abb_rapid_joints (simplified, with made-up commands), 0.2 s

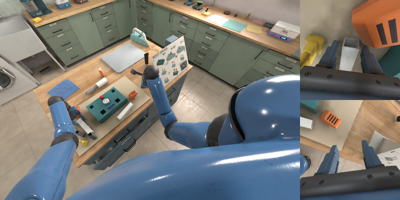R joints -5 16 115 0 -100 122, 589 -169 1106, 49 5 -87, 78 -46 42, 52. L joints 16 36 50 3 -100 -167, 569 344 916, -21 -11 -97, 48 -88 0, 51. Torso joints 798. Base. Camera 95 -25 1710, 49 -19 -85, -36 -93 0
T_ROB_R: MoveAbsJ [-5.0,15.6,114.6,0.4,-100.3,122.2], v10, fine, tool0;
T_ROB_R: g_MoveTo 51.8;
T_ROB_L: MoveAbsJ [15.9,36.0,50.2,2.8,-99.8,-167.1], v10, fine, tool0;
T_ROB_L: g_MoveTo 51.3;
Set_torso [798.4];
Set_base [0.0,0.0,0.0];

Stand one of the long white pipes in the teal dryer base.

T_ROB_L: MoveAbsJ [16.0,36.0,50.3,2.8,-99.8,-167.1], v10, fine, tool0;
T_ROB_L: g_MoveTo 11.3;
Set_base [0.0,-0.1,0.0];
